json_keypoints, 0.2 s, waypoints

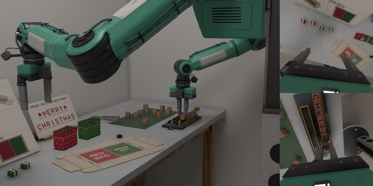R 305 -386 61, 0 0 -100, -98 17 0, 20. L 593 303 234, 0 0 -100, 0 -100 0, 110. Base. Camera -117 1284 486, 35 -92 -19, -94 -35 -1
{"right": {"points": [304.8, -385.3, 181.0, 324.6, -389.2, 61.1, 285.6, -382.3, 61.0]}, "left": {"points": [593.6, 303.1, 353.8, 593.3, 238.1, 233.8, 593.3, 368.1, 233.8]}, "base": [0.0, 0.0, 0.000]}

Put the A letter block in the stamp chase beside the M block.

{"right": {"points": [304.7, -385.3, 175.0, 314.9, -387.5, 55.1, 295.2, -384.0, 55.0]}, "left": {"points": [593.6, 303.4, 353.7, 593.5, 238.4, 233.7, 593.5, 368.4, 233.7]}, "base": [0.0, 0.3, 0.001]}
